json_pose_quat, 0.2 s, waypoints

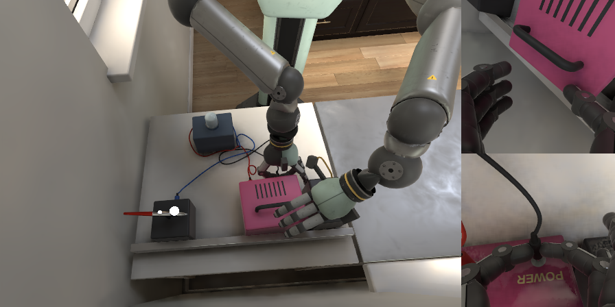R 654 -8 798, 27 9 -96, -22 98 3, 5, tips 0 -14 129, 23 77 145, 0 9 131, -23 77 145. L 798 21 910, 29 -58 -76, -48 61 -64, 59, tips 0 38 145, 23 -38 146, 0 -38 147, -23 -38 147. Base. Camera 940 -75 1470, -46 -12 -88, -15 99 -6
{"right": {"position": [0.654, -0.008, 0.798], "rotation": [0.138, -0.106, 0.984, 0.030], "gripper": 0.005, "thumb": [0.000, -0.014, 0.129], "index": [0.023, 0.077, 0.145], "middle": [0.000, 0.009, 0.131], "ring": [-0.023, 0.077, 0.145]}, "left": {"position": [0.798, 0.021, 0.910], "rotation": [0.051, -0.286, 0.895, -0.339], "gripper": 0.059, "thumb": [0.000, 0.038, 0.145], "index": [0.023, -0.038, 0.146], "middle": [0.000, -0.038, 0.147], "ring": [-0.023, -0.038, 0.147]}, "base": [0.000, 0.000, 0.000]}

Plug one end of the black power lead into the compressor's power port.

{"right": {"position": [0.661, -0.007, 0.798], "rotation": [0.139, -0.106, 0.984, 0.031], "gripper": 0.000, "thumb": [0.000, -0.004, 0.123], "middle": [0.000, -0.007, 0.121], "ring": [-0.023, 0.077, 0.146]}, "left": {"position": [0.798, 0.020, 0.898], "rotation": [0.048, -0.287, 0.894, -0.342], "gripper": 0.077, "thumb": [0.000, 0.057, 0.145], "index": [0.023, -0.037, 0.146]}, "base": [0.000, 0.000, 0.001]}
